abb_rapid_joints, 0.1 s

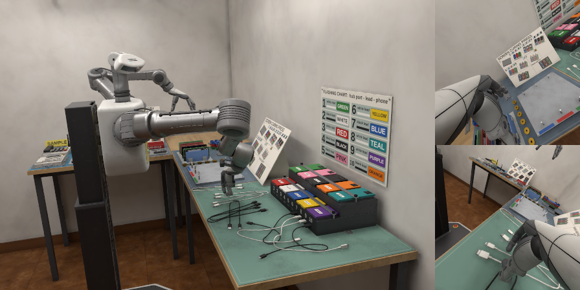R joints 86 62 -105 129 102 -28 -25, 443 -112 48, -14 -3 -99, -8 100 -2, 7, tips 17 34 123, 18 68 124, 7 47 80, -11 43 71. L joints 77 139 -73 129 -70 51 -170, 356 449 332, 0 0 -100, -100 0 0, 104, tips 9 10 133, 25 -112 135, 6 -113 135, -11 -113 131. Torso joints 713. Base. Camera 86 -1536 633, 22 95 -24, 97 -24 -5
T_ROB_R: MoveAbsJ [85.8,61.5,-105.1,128.9,102.3,-28.2,-24.7], vmax, fine, tool0;
T_ROB_R: g_MoveTo 7.2;
T_ROB_R: Set_thumb [16.9,33.9,122.9];
T_ROB_R: Set_index [18.4,67.5,124.0];
T_ROB_R: Set_middle [6.8,47.0,79.9];
T_ROB_R: Set_ring [-10.7,43.3,71.5];
T_ROB_L: MoveAbsJ [77.0,138.7,-72.8,128.9,-70.3,51.4,-169.5], vmax, fine, tool0;
T_ROB_L: g_MoveTo 103.7;
T_ROB_L: Set_thumb [8.8,9.9,133.1];
T_ROB_L: Set_index [24.9,-112.4,134.8];
T_ROB_L: Set_middle [6.5,-112.6,135.3];
T_ROB_L: Set_ring [-11.4,-113.2,131.3];
Set_torso [713.4];
Set_base [0.0,0.0,0.0];

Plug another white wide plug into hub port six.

T_ROB_R: MoveAbsJ [86.3,61.0,-107.6,130.0,99.6,-26.6,-23.8], vmax, fine, tool0;
T_ROB_R: g_MoveTo 6.7;
T_ROB_R: Set_thumb [17.1,33.8,122.9];
T_ROB_R: Set_index [18.4,67.7,123.9];
T_ROB_R: Set_middle [6.8,47.1,80.1];
T_ROB_R: Set_ring [-10.7,43.0,70.8];
T_ROB_L: MoveAbsJ [77.1,138.7,-72.4,128.7,-69.9,51.9,-169.6], vmax, fine, tool0;
Set_torso [710.5];
